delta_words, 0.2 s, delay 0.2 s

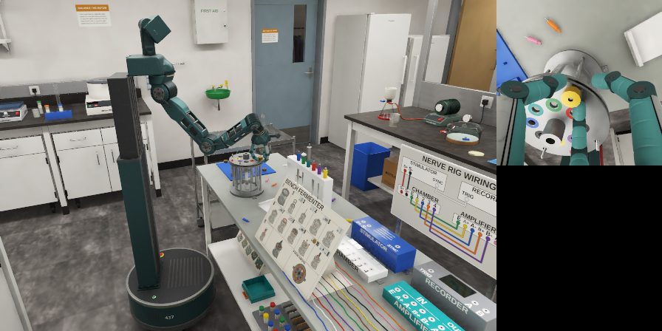R 61 666 1712, 6 99 11, -49 12 -86, 36, tips 0 -26 153, 23 13 153, -23 13 152. Base. Camera 875, -1 38 92, 100 2 0

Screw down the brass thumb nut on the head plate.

R left 11 away 25 tipaway 0 close 1t500501500i500500500m502499500 B500500500
